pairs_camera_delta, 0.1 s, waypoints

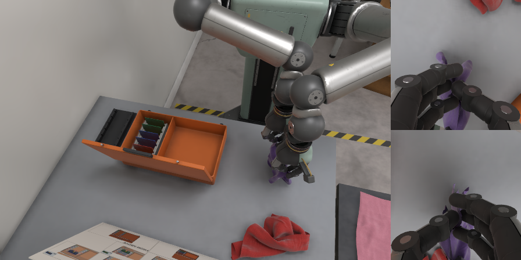R 259 28 857, 10 56 82, 98 -18 0, 0, tips 0 -5 143, 23 2 144, 0 12 148, -23 2 144. L 272 115 799, 8 54 84, -99 17 -1, 0, tips 0 4 142, 23 -2 144, 0 -12 147, -23 -2 144. Base. Camera 896, -9 -55 -83

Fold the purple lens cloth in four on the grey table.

R: position x=-7 y=-7 z=-2 rotation rx=-0.7 ry=-1.4 rz=-2.3 grip=+1 thumb thumb_x=+0 thumb_y=+7 thumb_z=-3 index index_x=+0 index_y=+1 index_z=+0 middle middle_x=+0 middle_y=-11 middle_z=-4 ring ring_x=+0 ring_y=-1 ring_z=-1 | L: position x=-2 y=-9 z=-3 rotation rx=+0.0 ry=-1.7 rz=-2.5 grip=+1 thumb thumb_x=+0 thumb_y=-7 thumb_z=-3 index index_x=+0 index_y=-1 index_z=+0 middle middle_x=+0 middle_y=+9 middle_z=-3 ring ring_x=+0 ring_y=+0 ring_z=+0 | base forward=+0 left=+0 turn_left=+0.0
